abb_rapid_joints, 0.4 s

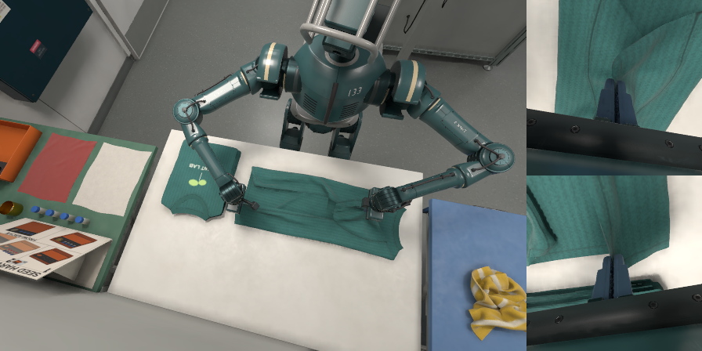R joints 85 52 -105 97 -92 75 -45, 451 -267 863, -8 0 -100, 100 0 -8, 2. L joints 85 57 -101 118 84 -80 -29, 373 230 895, -8 0 -100, 100 0 -8, 2. Torso joints 414. Base. Camera 675 -52 1886, -33 -14 -93, -23 97 -6
T_ROB_R: MoveAbsJ [85.0,51.7,-104.8,96.9,-92.1,74.7,-44.7], vmax, fine, tool0;
T_ROB_R: g_MoveTo 2.3;
T_ROB_L: MoveAbsJ [84.8,57.0,-100.8,117.6,84.4,-80.1,-29.0], vmax, fine, tool0;
T_ROB_L: g_MoveTo 2.5;
Set_torso [414.2];
Set_base [0.0,0.0,0.0];

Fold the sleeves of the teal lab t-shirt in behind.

T_ROB_R: MoveAbsJ [84.2,50.7,-105.0,95.5,-91.3,75.3,-45.3], vmax, fine, tool0;
T_ROB_R: g_MoveTo 2.7;
T_ROB_L: MoveAbsJ [83.6,56.2,-101.3,116.7,84.6,-79.9,-29.0], vmax, fine, tool0;
T_ROB_L: g_MoveTo 0.3;
